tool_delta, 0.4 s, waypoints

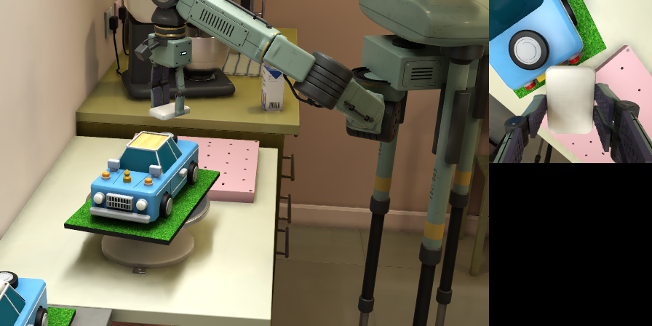R -135 559 1667, 1 100 2, -70 -1 71, 51. Base. Camera 1662, 2 38 92, 100 -5 0

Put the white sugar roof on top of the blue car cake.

R594431471500501458497
